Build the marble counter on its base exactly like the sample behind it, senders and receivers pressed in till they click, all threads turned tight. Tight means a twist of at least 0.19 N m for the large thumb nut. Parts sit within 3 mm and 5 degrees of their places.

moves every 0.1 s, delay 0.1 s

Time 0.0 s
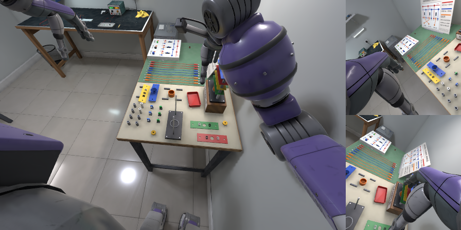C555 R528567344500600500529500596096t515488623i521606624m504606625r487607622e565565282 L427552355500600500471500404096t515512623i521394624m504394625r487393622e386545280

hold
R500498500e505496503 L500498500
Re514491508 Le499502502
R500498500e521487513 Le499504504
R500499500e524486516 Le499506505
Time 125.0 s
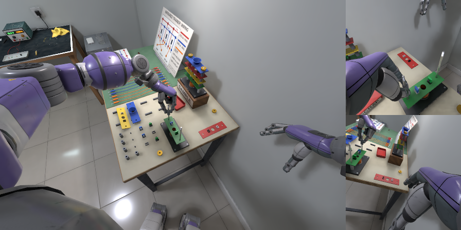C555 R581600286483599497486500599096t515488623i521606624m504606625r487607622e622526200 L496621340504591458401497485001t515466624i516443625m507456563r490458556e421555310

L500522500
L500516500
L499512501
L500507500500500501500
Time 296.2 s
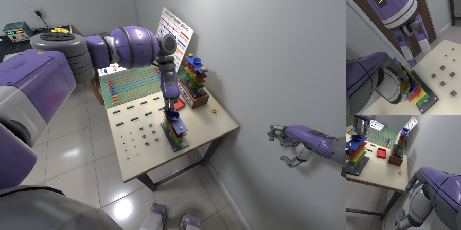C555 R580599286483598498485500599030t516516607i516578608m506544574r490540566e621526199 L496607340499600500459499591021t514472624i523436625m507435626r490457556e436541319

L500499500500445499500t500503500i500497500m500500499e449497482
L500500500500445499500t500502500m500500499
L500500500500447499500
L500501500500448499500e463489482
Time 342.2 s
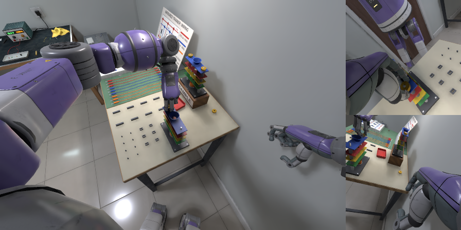C555 R580599286483598498485500599030t516516607i516578608m506544574r490540566e621526199 L496608340500600500487500599018t512470624i524437626m505438626r489457556e443546319

L500500500t499502500i499498500m500497500
Lt500505499i500495499m500493499r500501502
Lt502506500i500493499m501490499r500501505
Lt503505501m501489500r501503506
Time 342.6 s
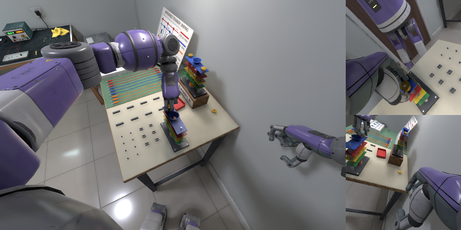C555 R580599286483598498485500599030t516516607i516578608m506544574r490540566e621526199 L496608340500600500487500599026t512475624i524432625m505436624r490458558e443546319

L500497498t503502501i500498500m502488501r501502506
L502487498500498500500t502502500i500498500m502486501r500501505
L506478500500494500500m501485502r500500504
L520480506501481500500i500499500m500494501
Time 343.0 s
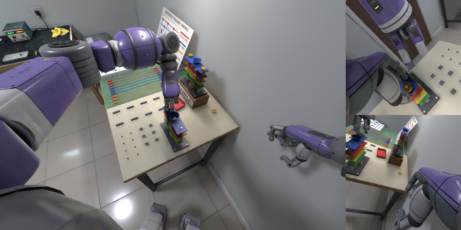C555 R580599286483598498485500599030t516516607i516578608m506544574r490540566e621526199 L497605340500600500485500599036t514477624i524428625m507425625r490460564e443545319

L533490512500469500500m499504500
L539502514500461500500m499506500e507503500
L538511514500460500500m500505500e504506499
L537518513500459500500m500502500e501510498
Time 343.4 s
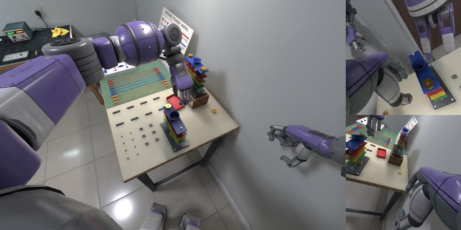C555 R580599286483598498485500599030t516516607i516578608m506544574r490540566e621526199 L512603345500600500439500579036t515478624i524428625m506427625r490460566e445545320

L536522512500459499500e500513497
L535525513501458499500e500512496
L534526513501459499500e502511496
L534527512501459499500e506510498
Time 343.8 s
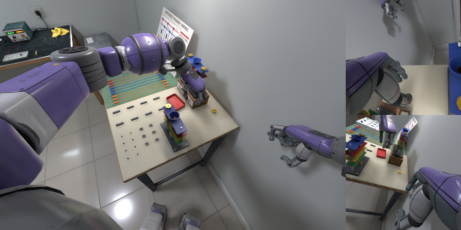C555 R580599286483598498485500599030t516516607i516578608m506544574r490540566e621526199 L526612350499600500405499532036t515478624i524428625m506427625r490460566e447549319

L534527512501460499500e511507499
L535526512501459499500
L535526512501459499500
L535525512501460499500e533511496
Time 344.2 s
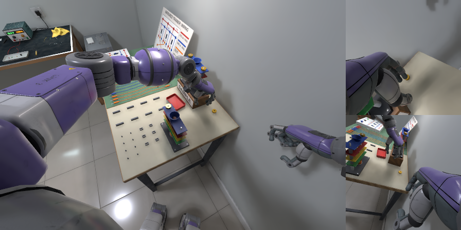C555 R580599286483598498485500599030t516516607i516578608m506544574r490540566e622526199 L538622354499600499402499482036t515478624i524428625m506427625r490460566e452551318

L537524513501459500500e541517491
L537525513501459500500e551520485
L536526513502461500500e560519478
L527530510502471500500e558518472
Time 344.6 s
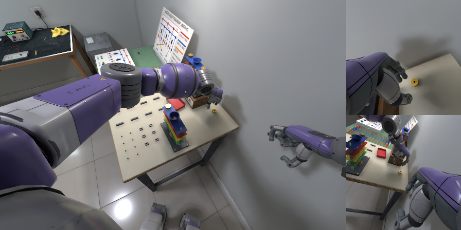C555 R580599286483598498485500599030t516516607i516578608m506544574r490540566e621526199 L555633359500600499431499427036t515478624i524428625m506427625r490460566e475558312

L517534506502482500500e552517468
L507530503502491500500e538513473
L502523501
L499513501
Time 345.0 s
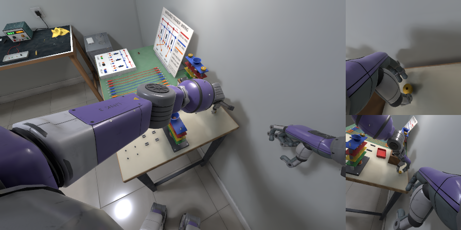C555 R580599286483598498485500599030t516516607i516578608m506544574r490540566e621526199 L560645361500600500445500417036t515478624i524428625m506427625r490460566e491564301

hold
hold
hold
hold
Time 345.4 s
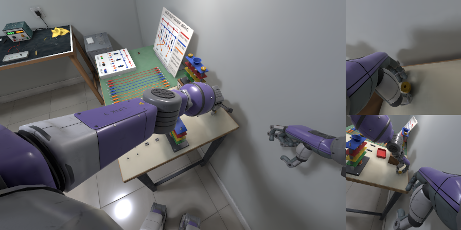C555 R580599286483598498485500599030t516516607i516578608m506544574r490540566e621526199 L559646361500600500445500417036t515478624i524428625m506427625r490460566e493564300

hold
hold
L500501500
hold
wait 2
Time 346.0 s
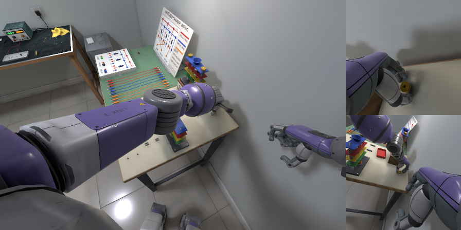C555 R580599286483598498485500599030t516516607i516578608m506544574r490540566e621526199 L560646361500600500445500417036t515478624i524428625m506427625r490460566e493564299

Lt500496500i500504500m500505500
L499500501500501500500
Li500504500m500505500
L500500500500500500500t500497500i500504500m500505500
Lt500497500i500504500m500505500
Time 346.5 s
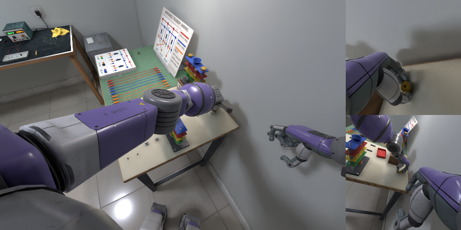C555 R580599286483598498485500599030t516516607i516578608m506544574r490540566e621526199 L559646361500600500444500417028t515475624i524432625m506433625r490460566e493564300

Lt500497500i500504500m500505500
Lt500496500i500504500m500505500
Lt500496500i500504500m500505500
Lt500501500i500504500m500499500
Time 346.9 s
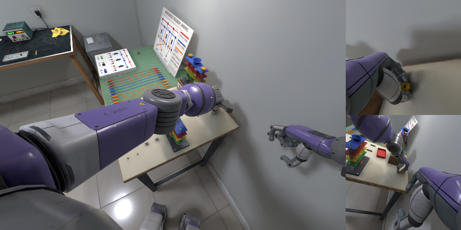C555 R580599286483598498485500599030t516516607i516578608m506544574r490540566e621526199 L559646361500600500444500417020t515473624i524437625m506438626r490460566e493564300

L500500500i500504500m500499499
Lt501493498i500501499m500504498
L499500500500499500500t501486497i499503499m500507498r500500497
Lt501489498i499501499m500506499
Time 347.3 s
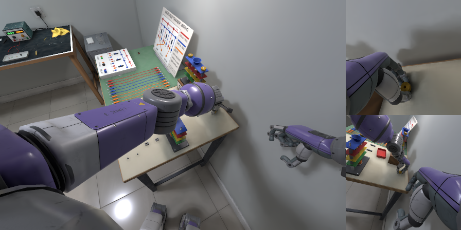C555 R580599286483598498485500599030t516516607i516578608m506544574r490540566e621526199 L559646361500600500445500417018t515472624i524439625m507439625r490460565e492564300

Lt501489498i499504499r500500497
Lm499507497r500500497
Lt501489497r500500497
Lr500500497
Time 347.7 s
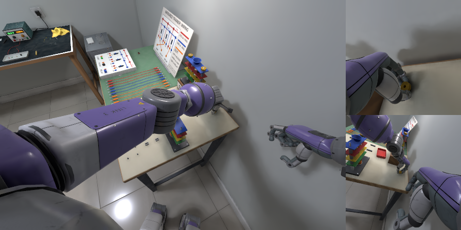C555 R580599286483598498485500599030t516516607i516578608m506544574r490540566e621526199 L559646361500600500445500416017t515471624i523438625m506439625r490460561e492564300

L500498500t500488496i499505498r500500497
L499489499500501500500m500507497
L497478497500502500500r500499498
L489473490499505500500t500486497m500508497
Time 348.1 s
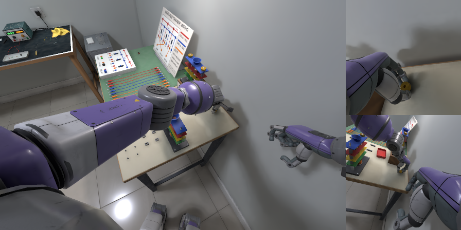C555 R580599286483598498485500599030t516516607i516578608m506544574r490540566e621526199 L559642361500600501444500417017t515471624i523439625m506439625r490460558e486563305

L481473482499509500500t501485496i499506499
L475474477499511500500r500499499
L471472471499514500500i499506498m500509496e444483519
L467471466499516500500r499499499e442479516
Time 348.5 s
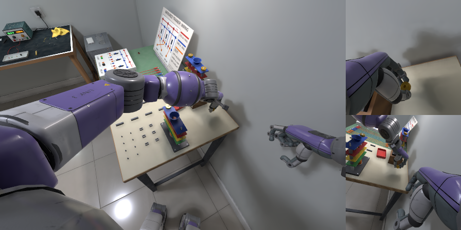C555 R580599286483598498485500599030t516516607i516578608m506544574r490540566e621526199 L550630352500600501432501426017t515471624i523439625m506439625r490458557e464558315

L464470464499518500500
L463471464499518501500
L463470464499518501500
L464471464499518501500
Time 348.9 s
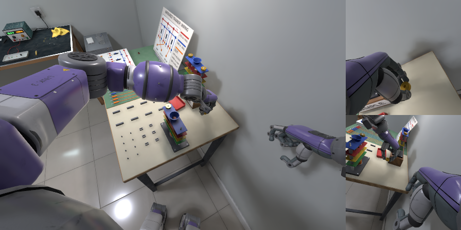C555 R580599286483598498485500599030t516516607i516578608m506544574r490540566e621526199 L535618338500600501417501445017t515471624i523439625m507439625r489458556e442550318

L464471464499518500500e456473496
L464470464499518500500
L464471464498518500500
L465473465498517501500
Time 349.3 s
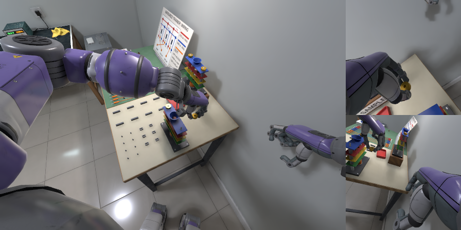C555 R580599286483598498485500599030t516516607i516578608m506544574r490540566e621526199 L520606323501600501405501468017t515471624i523439625m507439625r489458556e423539315

L469479469499515501500
L474487474499513501500
L485501485499509500500
L494510494
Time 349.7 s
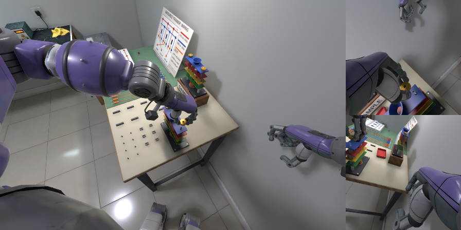C555 R580599286483598498485500599030t516516607i516578608m506544574r490540566e622526199 L509601313500600501401500485017t515471624i523439625m507439625r489458556e412534311

L499510499
hold
hold
hold
L500501499502500500500
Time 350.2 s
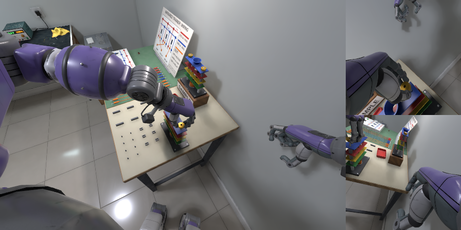C555 R580599286483598498485500599030t516516607i516578608m506544574r490540566e621526199 L509603313500600500401500486017t515471624i523439625m507439625r489458556e412536310

L500502498505500499500
L500503498505500498500
L500505499
L500506500e501501501
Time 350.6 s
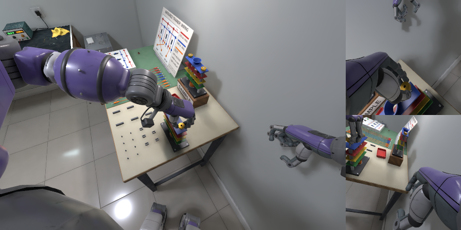C555 R580599286483598498485500599030t516516607i516578608m506544574r490540566e621526199 L509604312502600505401503486017t515471624i523439625m507439625r489458556e411538310

L500506500
L500506500t500485496m499510496r500499500
L500506500
L500506500
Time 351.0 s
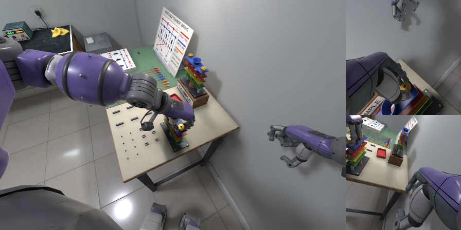C555 R580599286483598498485500599030t516516607i516578608m506544574r490540566e621526199 L509606312502600505401503486017t515471624i523439625m506439625r489457556e412538310

L500505500
L500500500
hold
hold
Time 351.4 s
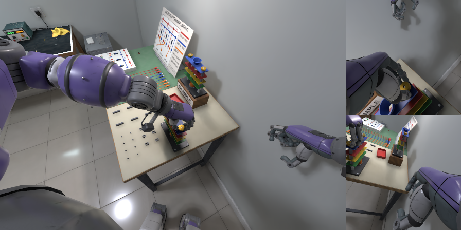C555 R580599286483598498485500599030t516516607i516578608m506544574r490540566e621526199 L509607312502600505401503486017t515471624i523439625m506439625r489457556e412538310

hold
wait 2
L499500500498508502500
L499500500495517503500i500504499
L499500501496525503500e515476511
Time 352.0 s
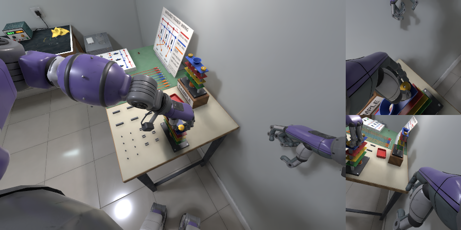C555 R580599286483598498485500599030t516516607i516578608m506544574r490540566e621526199 L509607312501600504401502489017t515470624i523439625m506439625r489457556e413537310

L499500501498531501500t500487496m500510495
L499500501500536500500e514503507
L499501500500542500500e515521506
L499500500499546500500
